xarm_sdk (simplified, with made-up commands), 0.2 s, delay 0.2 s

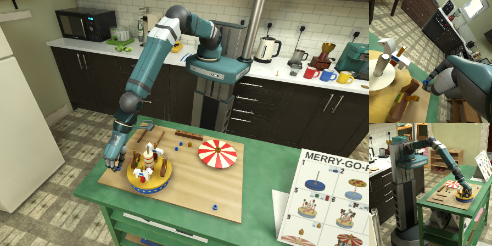R 771 68 991, 2 -8 -100, 98 18 0, 2, tips 15 35 124, 16 59 126, 7 44 67. Base. Camera 1016 508 1543, -67 -44 -60, -58 81 5
arm.set_servo_cartesian([770.9, 68.2, 990.7, 179.7, 4.5, 100.5])
arm.set_gripper_position(16)
arm.move_thumb(15.4, 34.8, 124.2)
arm.move_index(15.5, 59.4, 126.1)
arm.move_middle(6.7, 43.8, 67.1)
base.move(0.0, 0.0, 0.0)

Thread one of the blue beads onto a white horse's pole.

arm.set_servo_cartesian([749.9, 107.5, 1071.7, 179.9, 4.3, 103.7])
arm.set_gripper_position(0)
arm.move_thumb(16.2, 45.8, 120.5)
arm.move_index(17.3, 47.8, 122.5)
arm.move_middle(6.7, 43.8, 63.7)
